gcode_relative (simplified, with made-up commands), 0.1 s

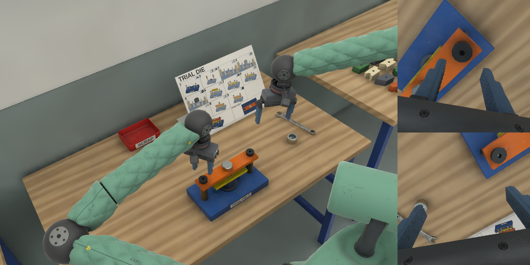R 635 -138 262, 3 11 -99, 16 98 11, 110. L 599 167 184, 0 0 -100, 77 63 0, 48. Base. Camera -199 480 1147, 68 -27 -68, -42 -91 -7

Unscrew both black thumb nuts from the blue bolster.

T1 G91 G1 X-0.9 Y9.3 Z-1.2 A-0.5 B0.1 C0.4 S110.0
T2 G91 G1 X-0.3 Y0.9 Z0.0 A-0.2 B0.0 C0.0 S48.4
